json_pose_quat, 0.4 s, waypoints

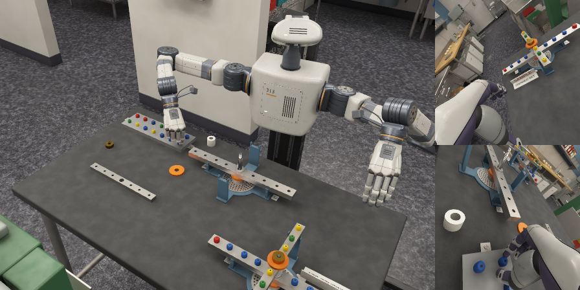R 394 -322 31, 2 1 -100, 74 67 2, 14, tips 15 22 125, 16 59 126, 6 43 74, -10 40 66, -22 40 59. L 557 383 213, 0 0 -100, -100 0 0, 96, tips 15 12 123, 21 -106 124, 4 -106 125, -13 -107 122, -28 -104 102. Base. Camera 1465 308 971, -73 -32 -61, -41 91 2
{"right": {"position": [0.394, -0.322, 0.031], "rotation": [0.005, 0.404, 0.915, 0.008], "gripper": 0.014, "thumb": [0.015, 0.022, 0.125], "index": [0.016, 0.059, 0.126], "middle": [0.006, 0.043, 0.074], "ring": [-0.010, 0.040, 0.066], "little": [-0.022, 0.040, 0.059]}, "left": {"position": [0.557, 0.383, 0.213], "rotation": [0.000, 0.707, -0.707, 0.000], "gripper": 0.096, "thumb": [0.015, 0.012, 0.123], "index": [0.021, -0.106, 0.124], "middle": [0.004, -0.106, 0.125], "ring": [-0.013, -0.107, 0.122], "little": [-0.028, -0.104, 0.102]}, "base": [0.000, 0.000, 0.000]}

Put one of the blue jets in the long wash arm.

{"right": {"position": [0.396, -0.317, 0.062], "rotation": [0.005, 0.410, 0.912, 0.008], "gripper": 0.000, "thumb": [0.015, 0.033, 0.123], "index": [0.017, 0.051, 0.123], "middle": [0.006, 0.044, 0.070], "ring": [-0.010, 0.040, 0.062], "little": [-0.021, 0.040, 0.056]}}
